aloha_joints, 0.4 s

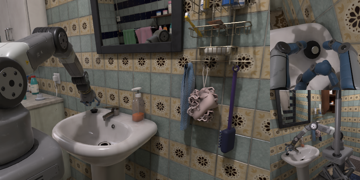R joints -33 61 71 -2 9 91, 544 339 856, 53 34 -78, 54 -84 0, 46, tips 0 -30 123, 28 0 123, 0 30 123, 17 0 79. Torso joints 219. Camera -69 -442 1142, 78 59 -21, 60 -80 -2
[-0.575, 1.068, 1.239, -0.026, 0.159, 1.597, 0.36, 0.000, -0.030, 0.123, 0.028, 0.000, 0.123, 0.000, 0.030, 0.123, 0.017, 0.000, 0.079, 0.219]

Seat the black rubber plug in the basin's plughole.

[-0.568, 1.169, 1.120, 0.004, 0.175, 1.561, 0.37, 0.000, -0.029, 0.123, 0.028, 0.000, 0.123, 0.000, 0.030, 0.123, 0.017, 0.000, 0.079, 0.219]
